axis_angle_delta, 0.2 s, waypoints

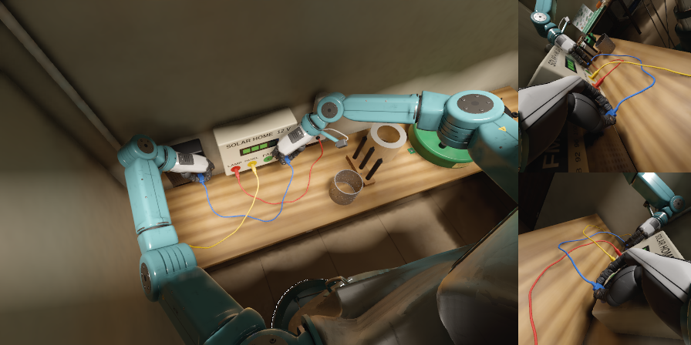R 523 43 124, 11 4 -99, -10 99 3, 10, tips 14 31 124, 21 57 126, 0 57 126. L 535 311 125, 11 -3 -99, 1 100 -2, 10, tips 16 -33 124, 21 -59 125, 2 -58 125. Base. Camera 118 229 821, 48 -11 -87, -27 -96 -3

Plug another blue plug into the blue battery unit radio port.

right position: 0.8 -0.4 0.0; rotation: -0.38 -0.61 -0.69 0.7; gripper: 0.1; thumb: 0.2 3.8 -1.8; index: -0.2 -2.8 -1.5; middle: 0.4 -1.5 -0.8
left position: 0.4 0.0 -0.1; rotation: 0.27 -0.70 0.66 0.2; gripper: 0.0; thumb: 0.0 -3.8 -1.9; index: -0.2 2.6 -1.3; middle: 0.2 1.4 -0.7
base: 0.0 0.0 0.0
